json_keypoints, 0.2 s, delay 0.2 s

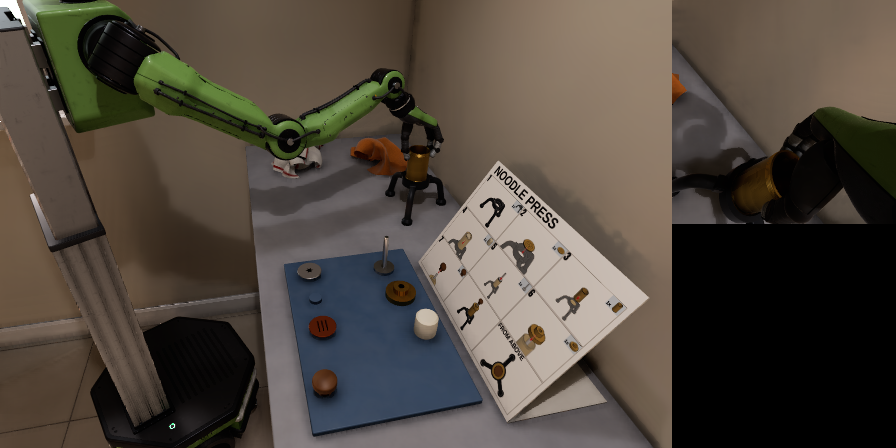R 702 -350 170, -4 -17 -98, 97 -23 -1, 54, tips 15 12 125, 21 81 126, 4 80 125, -12 72 121. Base. Camera -129 -1072 701, 49 65 -58, 80 -60 0
{"arm": {"points": [707.1, -329.8, 287.8, 665.7, -341.5, 169.8, 737.9, -358.3, 169.4], "thumb": [15.3, 11.7, 124.7], "index": [20.8, 81.1, 125.7], "middle": [4.3, 80.5, 124.9], "ring": [-12.3, 71.5, 121.2]}, "base": [0.0, 0.0, 0.000]}

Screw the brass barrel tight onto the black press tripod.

{"arm": {"points": [707.2, -329.8, 288.1, 674.7, -343.5, 170.1, 729.3, -356.2, 169.8], "thumb": [16.2, 31.2, 122.3], "index": [20.9, 70.9, 124.6], "middle": [4.3, 75.3, 124.8], "ring": [-12.3, 75.2, 121.3]}, "base": [-0.1, 0.0, 0.000]}
